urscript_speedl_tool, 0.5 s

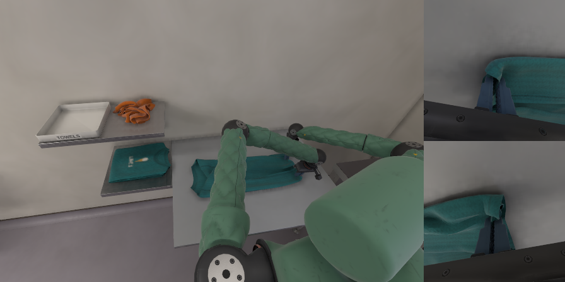R 510 945 882, -6 98 -18, 98 9 15, 3. L 540 947 744, -12 97 19, -98 -9 -15, 7. Base. Camera 966, 1 67 74, 100 -2 0

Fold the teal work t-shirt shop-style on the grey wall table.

speedl(in_tool([-0.014, -0.068, -0.086, 0.01, 0.00, 0.00]), a=5) # right
rq_move(249) # right
speedl(in_tool([-0.019, 0.072, -0.086, -0.01, 0.00, 0.00]), a=5) # left
rq_move(237) # left
set_base([0.000, 0.000, 0.000])
